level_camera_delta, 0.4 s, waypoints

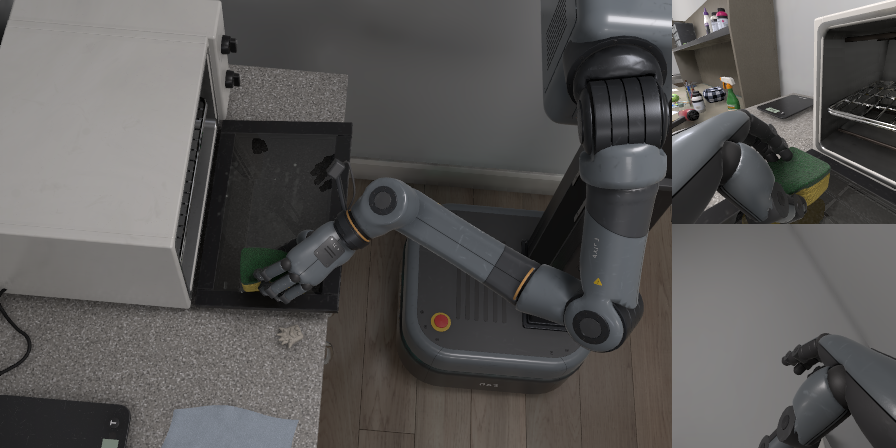R -38 926 1001, -64 14 -76, -73 -43 54, 96, tips 17 -13 122, 29 106 124, 6 107 125, -18 107 121. L -45 1354 580, -59 80 14, 49 22 84, 43, tips 17 -16 124, 26 -73 125, 6 -78 125, -15 -72 121. Camera 2312, 4 90 43, 100 -4 0

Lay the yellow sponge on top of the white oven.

R500500501500500500500 L490445569500500500485t500493499i500500500m500505499r500502499
